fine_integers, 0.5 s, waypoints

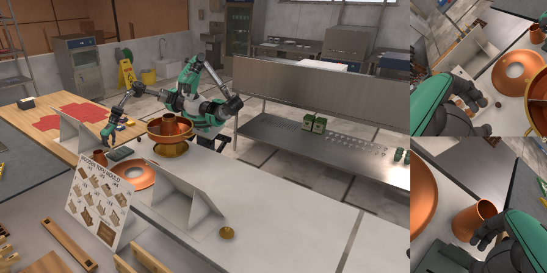R 714 -187 105, -2 0 -100, 100 1 -2, 17, tips 15 31 124, 24 63 126, 7 62 125, -10 40 66, -21 39 59. L 425 212 444, 0 -1 -100, -99 16 0, 24, tips 15 -27 125, 24 -66 125, 6 -66 125, -10 -40 66, -22 -39 60. Base. Camera 1506 1209 981, -69 -54 -48, -62 79 0
71379,-18722,10502,-22008,-22243,147,1655,1496,3117,12411,2388,6301,12559,651,6243,12487,-979,4019,6628,-2146,3874,5948,42537,21239,44422,20338,-23914,85,2421,1487,-2709,12476,2378,-6626,12487,607,-6635,12494,-986,-4020,6605,-2158,-3866,5993,0,0,0

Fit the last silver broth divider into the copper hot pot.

71409,-18246,8048,-21995,-22228,342,1649,1491,3110,12412,2387,6332,12562,641,6196,12482,-984,4042,6584,-2143,3922,5931,42546,21256,44433,20337,-23913,84,2385,1484,-2717,12477,2421,-6658,12475,624,-6628,12475,-988,-4010,6571,-2137,-3863,6002,14,-9,0
